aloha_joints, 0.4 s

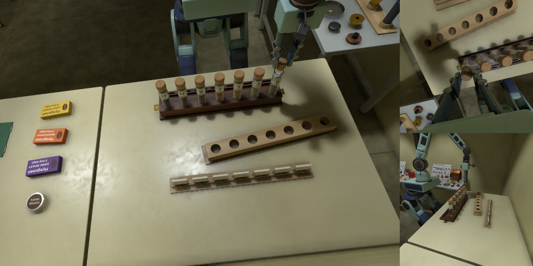R joints -24 17 1 117 0 47 25, 404 170 206, 0 0 -100, 0 -100 0, 31. Torso joints 343. Base. Camera 868 -79 728, -44 -3 -90, 10 99 -8
[-0.418, 0.290, 0.011, 2.044, -0.004, 0.812, 0.433, 0.22, 0.343, 0.000, 0.000, 0.000]

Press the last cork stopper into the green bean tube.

[-0.415, 0.296, 0.013, 2.049, -0.001, 0.798, 0.429, 0.00, 0.343, 0.000, 0.000, 0.000]
